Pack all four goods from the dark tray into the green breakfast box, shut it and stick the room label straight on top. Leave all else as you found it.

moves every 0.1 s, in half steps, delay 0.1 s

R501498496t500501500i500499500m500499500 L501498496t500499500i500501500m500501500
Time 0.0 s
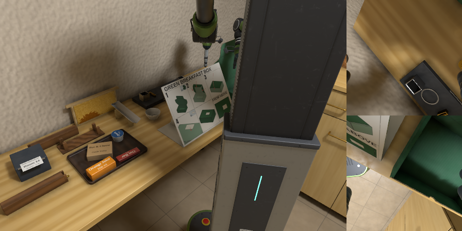C535 R587646567500600500517500599126t500425646i512574647m488574647e611566504 L550639612508588547485548414126t500575645i512426647m488426647e533576515

R504504501506508502500t500509500i500491500m500491500 L495486496502492494500t500491500i500509500m500509500
R507514508512522507500t500512500i500488500m500488500 L486468492505480486500t500488500i500512500m500512500
R511522511518534509500t500511499i500489499m500489499 L477450487510470480500t500489500i500511500m500511500
R511524511521540511500t500510499i500490499m500490499 L472440481513462477500t500489500i500511500m500511500
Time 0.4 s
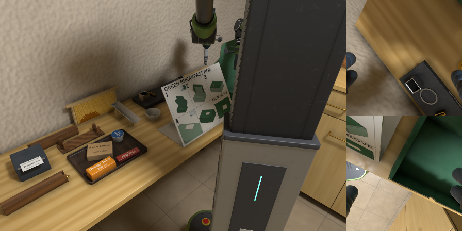C535 R587648569498600504525496597108t500437646i512561647m488561647e613569502 L548635611509586550494550414109t500564646i512438647m488438647e531578513

R514518505523544510500t500511500i500489500m500489500 L473436476514460475500t500489500i500511500m500511500
R514510498523546510500t500512500i500488500m500488500 L476436472514460475500t500489500i500511500m500511500
R514500488523546510500t500504501i500497501m500496501 L480436467514460475500t500490500i500510500m500510500
R516490479520546510500t500515500i500489500m500489500 L482436461514458475500t500492500i500506500m500506500
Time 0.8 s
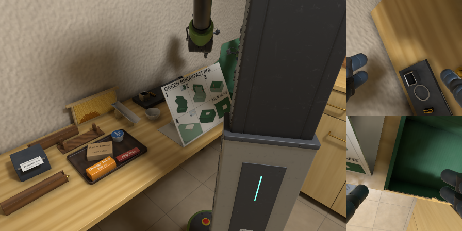C535 R589651570496598517548487587084t500449646i512550647m488550647e618579492 L544625608508581558519556419082t500550646i512451647m488451647e527585505

R519478469520548510500t500502500i500498500m500498500 L487438452512458474500t500498500i500502500m500502500
R521470460520548510500t500513499i500489500m500489500 L490440444510458475500t500493500i500506500m500506500
R522462451520548510500t500498500i500500499m500501500 L494444435508458473500t500483498i500514499m500514499
R525456448520546513500i500501500m500501500 L498448428505458474500t500495500i500504500m500504500
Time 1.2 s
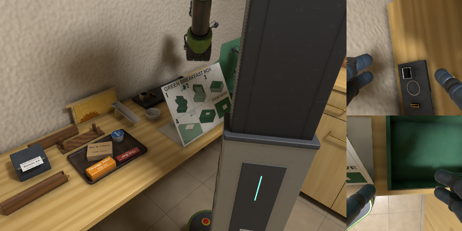C535 R592647565496596528569482570067t500459646i512542647m488542647e622590476 L542616601505577564544556430064t500540646i512459647m488459647e525591495

R527452445520546513500t500495500 L504452420502458471500t500506500i500496500m500496500
R528448444520546513500 L508456415499460472500
R527448442519546512500 L514462407495460471500i500495500m500495500
R527446442519546515500 L517466402490462470500
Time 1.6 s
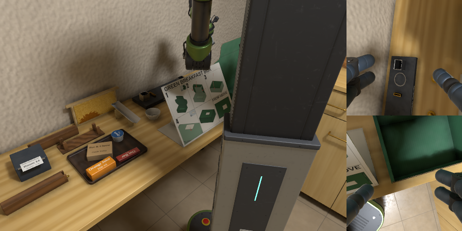C535 R596639557498592539585481549074t500454646i512545647m488545647e626597460 L543609588502576565566548443073t500545646i512456647m488456647e524595484

R525446441519546515500 L522470396488462470500
R526444440519546515500 L524474390486464469500t500501500
R528444438519546515500 L528478385484464468500
R528442438521546516500 L530480382484464468500
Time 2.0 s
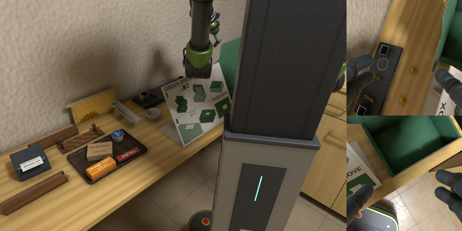C535 R600631549502588548596484524074t500454646i512545647m488545647e629600443 L546605572502580560583532455075t500546646i512455647m488455647e524599472

R529442436519546517500 L530482382484464468500
R530440435519544517500 L532482383484466468500
R530440435518544519500 L531480385484466468500
R530438435518544519500 L528478388486466466500
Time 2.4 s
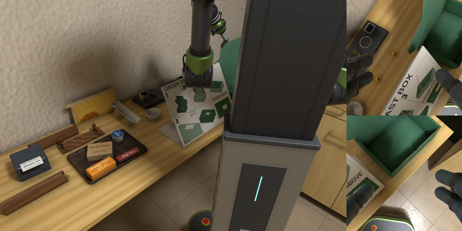C535 R605622539507583555600493499074t500454646i512545647m488545647e632601427 L551602554505584554595513470075t500546646i512455647m488455647e523601457

R526448447516536515500 L520482409488472473500
R517466465510524510500 L512488441492482481500
hold
hold
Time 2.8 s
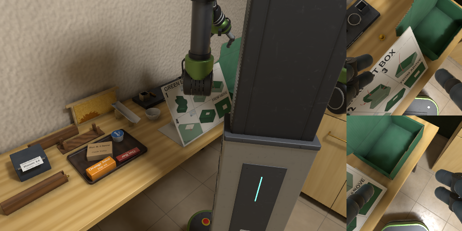C535 R608615532510580559599500483074t500454646i512545647m488545647e634599417 L554600542509586551598500482075t500547646i512455647m488455647e521601447

L501500498
hold
R500498497
hold
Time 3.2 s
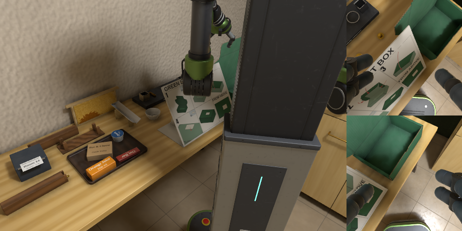C535 R608615533510580559598500482074t500454646i512545647m488545647e634599416 L554600543509586550598500482075t500547646i512455647m488455647e521601446

hold
L500498493
L499498494
hold
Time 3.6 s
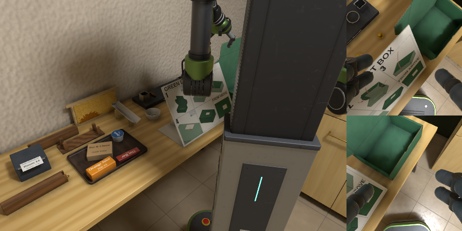C535 R608615533510580559598500482074t500454646i512545647m488545647e634599416 L554600542509586551598500482075t500547646i512455647m488455647e521601446

hold
hold
B499501504
B497503513
B495505524
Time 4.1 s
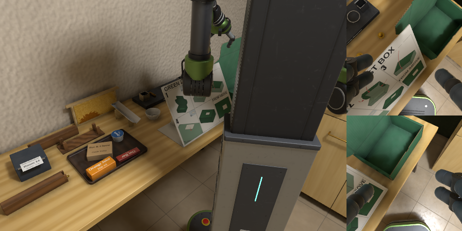C535 R606615533509580559599500484074t500454646i512545647m488545647e633599417 L552600541508586551599500484075t500547646i512455647m488455647e520601445

B493507534
B491509543
B489511552
B487513560
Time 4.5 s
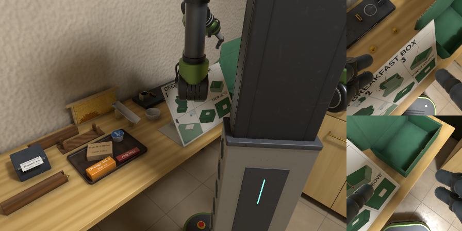C535 R589615533502580560600500496074t500454646i512545647m488545647e630599421 L534600535502586551600500496075t500547646i512455647m488455647e514601435

B486514567
B485515573
B483515578
B482516581
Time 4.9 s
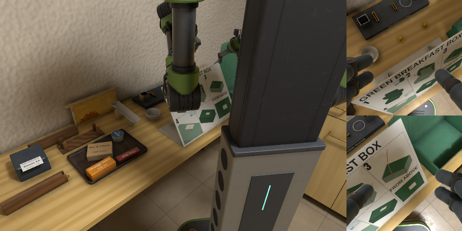C535 R558615528490580559599500517074t500454646i512545647m488545647e622599427 L504600519492586551599500516075t500547646i512455647m488455647e506601417

B482517583
B482517584
B482517584
B482516581
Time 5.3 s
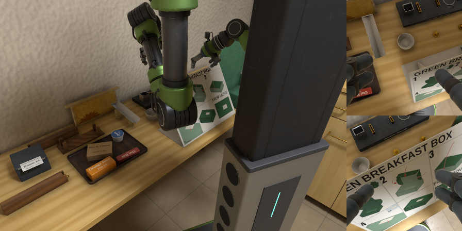C535 R525615515476580555592500540074t500454646i512545647m488545647e611599433 L475600493480586547592500540075t500547646i512455647m488455647e501601395

B483516578
B484515573
B486514567
B488512560
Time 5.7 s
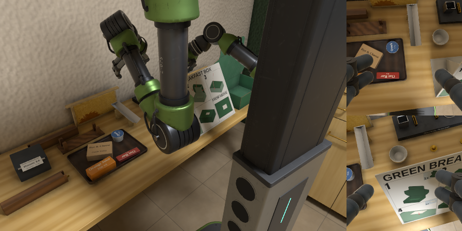C535 R500615497465580549581500559074t500454646i512545647m488545647e601599435 L455600464470586542581500558075t500547646i512455647m488455647e502601374

B489510553
B491509544
B493507534
B495505524
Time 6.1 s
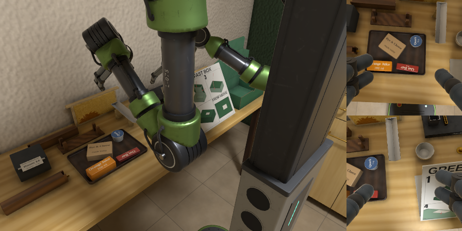C535 R486615483459580544573500569074t500454646i512545647m488545647e595599435 L446600445465586538573500569075t500547646i512455647m488455647e504601362

B497503514
hold
hold
hold
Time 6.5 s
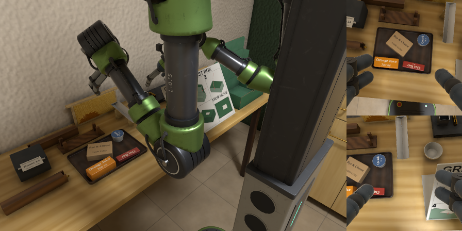C535 R484615480458580542571500571074t500454646i512545647m488545647e594599435 L445600441464586537571500571075t500547646i512455647m488455647e505601360

hold
hold
hold
B501500501
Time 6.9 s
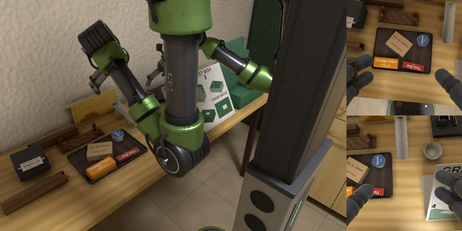C535 R484615481457580542571500571074t500454646i512545647m488545647e594599435 L445600442464586537571500571075t500547646i512455647m488455647e505601360

B507504508
B519512523
B533521539
B541527548
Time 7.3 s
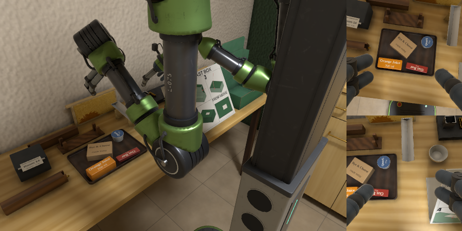C535 R473614478454579540566501575074t500454646i512545647m488545647e583599439 L437599436461585534567500575075t500547646i512455647m488455647e499601359

B542527549
B535523542
B523514527
hold
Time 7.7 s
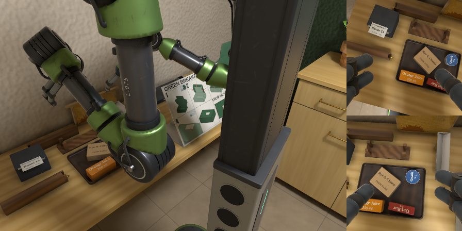C535 R440616471452581534557499582074t500454646i512545647m488545647e560599446 L409601426459586530557499582075t500547646i512455647m488455647e486601356

hold
hold
hold
hold
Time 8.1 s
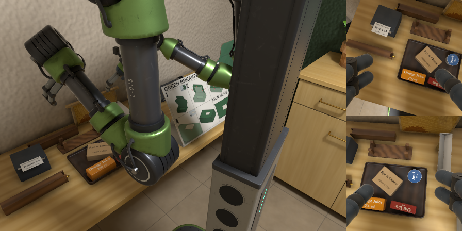C535 R446614471450580534557501582074t500454646i512545647m488545647e561599446 L415599425457585530557500582075t500547646i512455647m488455647e486600356

hold
hold
hold
hold
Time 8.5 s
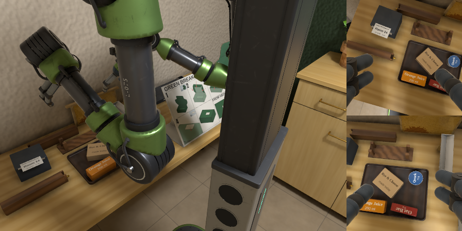C535 R442616471451580534557500582074t500454646i512545647m488545647e559599446 L411601426458586529557500582075t500547646i512455647m488455647e486601356

hold
hold
hold
hold
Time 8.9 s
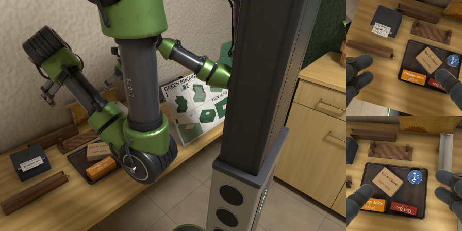C535 R444615471450580534557500582074t500454646i512545647m488545647e560599446 L413600425458586530557500582075t500547646i512455647m488455647e486601356

hold
R504530501497488495500t500505500i500495500m500495500 L501542521499488496500t500507500i500493500m500493500
R512560503494474488500 L507582543498474489500t500513500i500487500m500487500
R517586506493464484500 L511618560497464485500
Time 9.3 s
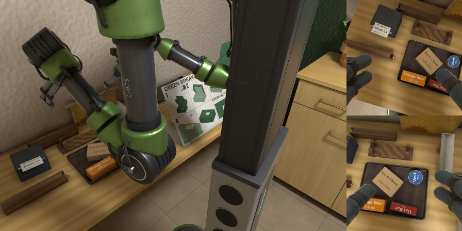C535 R444619471451581531553500585068t500457646i512542647m488542647e559599445 L412605428459587527553499585087t500553646i512448647m488448647e487600355

R517594508492458482500t500506499i500496499m500496499 L511632568495460485500
R515598507492458482500t500501500i500500499m500499500 L511638570495458485500
R515598507492456482500i500499500 L508640572498458483500
R513600507490458481500i500501500m500501500 L508638572498458483500
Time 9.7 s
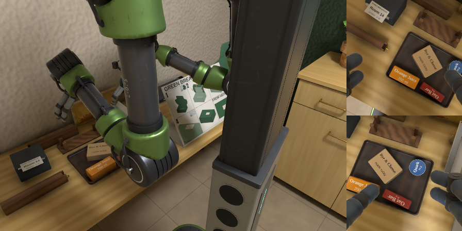C535 R446634472454587517533499594063t500460646i512540646m488540647e555600445 L413626438462591516533498594100t500559646i512442647m488442647e486600354

R515600507490458481500 L509638570498458483500
R515600507490458481500 L511638570498458483500
R515600506492456482500 L510638572497458485500
R515600506492456480500 L510638572497458485500
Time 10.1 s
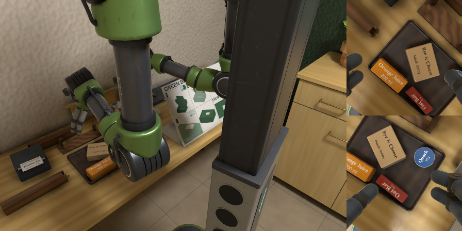C535 R448650473460592503510502599064t500459646i512540646m488540647e548601448 L414647449468595506511498599100t500559646i512442647m488442647e481601359

R515594506492460482500 L508638572498458483500
R511568505493470486500 L508638572498456483500
L507632567500458484500
L507596549500470490500
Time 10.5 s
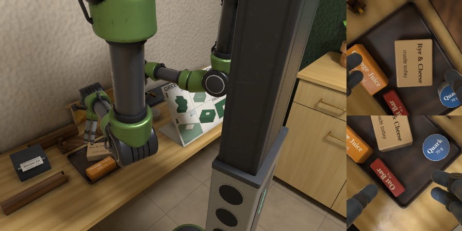C535 R450662474468594492493505600064t500459646i512540646m488540647e540601452 L415669460477597497487500599100t500559646i512442647m488442647e474600371

R502502498500498498500 L506554528
R503500497
hold
L502500498
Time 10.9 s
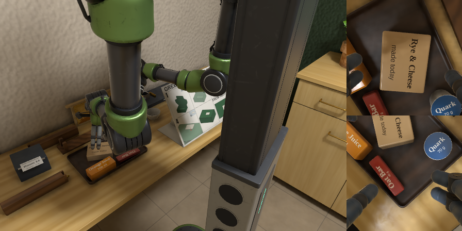C535 R450663474469595492492505599064t500459646i512540646m488540647e540601452 L416676464479598496480500598100t500559646i512442647m488442647e471599376

hold
L500504500
L502526500
R502498498 L504548499
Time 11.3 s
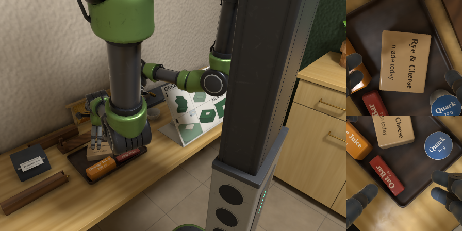C535 R450663474469595492492505600064t500459646i512540646m488540647e540601452 L416677464479598496480500598100t500559646i512442647m488442647e471599376

L506564499500500498500
L504564499
R502498498 L504558499
L502552498500500500500
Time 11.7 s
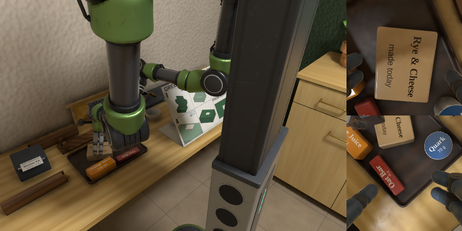C535 R450663474469595492492505600064t500459646i512540646m488540647e540601452 L417687464480598496480500598100t500559646i512442647m488442647e469598379

L502546498
L500540498
L502528498
L500514498
